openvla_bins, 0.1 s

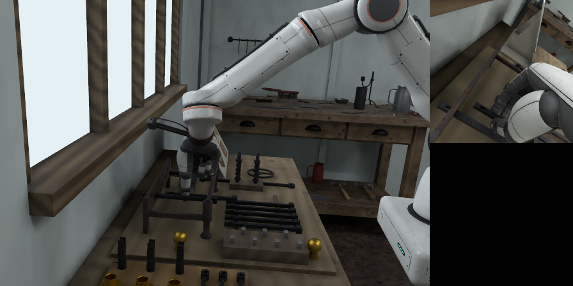R -79 133 1052, -14 96 25, 5 -24 97, 5, tips 21 53 176, 33 79 178, 8 78 178, -14 58 83, -30 58 75. Base. Camera 481, 5 -97 -26

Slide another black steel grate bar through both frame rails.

125 128 129 128 128 128 0 128 128 128 128 128 128 128 128 128 128 128 128 128 128 128 128 128 128
